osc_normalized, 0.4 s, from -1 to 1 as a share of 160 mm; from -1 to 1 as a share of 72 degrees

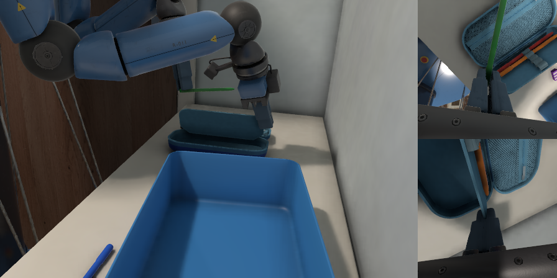R 567 -5 77, 30 32 -90, 12 92 37, 2. L 375 95 122, 21 -16 -96, 62 -74 26, 8. Base. Camera 506 -757 317, -7 93 -36, 99 9 4

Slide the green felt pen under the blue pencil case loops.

[0.000, 0.000, 0.000, 0.000, 0.000, 0.000, 0.99, -0.290, -0.120, -0.032, 0.080, -0.018, -0.419, 1.00, 0.000, 0.000, 0.000]
